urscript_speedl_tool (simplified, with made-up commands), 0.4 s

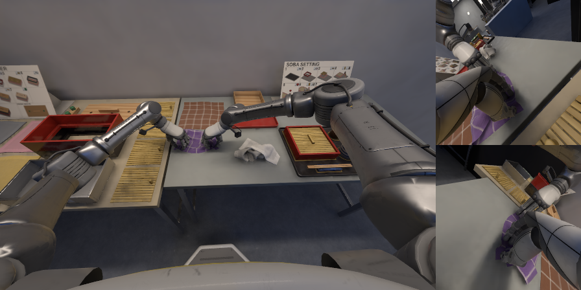R -28 617 509, -2 100 7, -99 -1 -12, 25, tips 15 30 134, 25 72 136, 7 71 135, -11 70 131. L -203 617 505, 1 100 4, -98 0 20, 25, tips 15 -31 134, 25 -72 135, 7 -71 135, -11 -72 131. Base. Head -3 50. Camera 1453, 0 77 64, 100 0 0

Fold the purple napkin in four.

right: speedl(in_tool([-0.001, 0.001, -0.003, 0.00, 0.00, 0.00]), a=5)
right: rq_move(255)
right: set_thumb([0.005, 0.059, -0.020])
right: set_index([-0.004, -0.032, -0.010])
right: set_middle([-0.002, -0.021, -0.005])
right: set_ring([0.000, -0.015, 0.000])
left: speedl(in_tool([-0.001, -0.001, -0.001, 0.00, 0.00, 0.00]), a=5)
left: rq_move(255)
left: set_thumb([0.005, -0.059, -0.020])
left: set_index([-0.004, 0.036, -0.011])
left: set_middle([0.000, 0.023, -0.007])
left: set_ring([0.000, 0.021, 0.000])
set_base([0.000, 0.000, 0.000])
set_head([0.00, 0.00])
